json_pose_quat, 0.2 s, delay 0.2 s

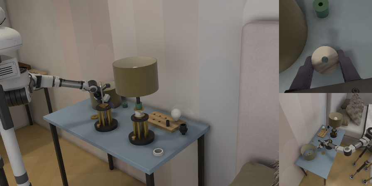R 897 193 61, 56 3 -83, 9 -100 3, 44. Base. Camera -189 -1216 802, 65 67 -35, 69 -72 -8
{"arm": {"position": [0.897, 0.193, 0.061], "rotation": [0.001, -0.955, -0.047, -0.294], "gripper": 0.044}, "base": [0.000, 0.000, 0.000]}

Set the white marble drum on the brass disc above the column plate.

{"arm": {"position": [0.832, 0.194, 0.127], "rotation": [-0.034, -0.944, -0.061, -0.324], "gripper": 0.034}}
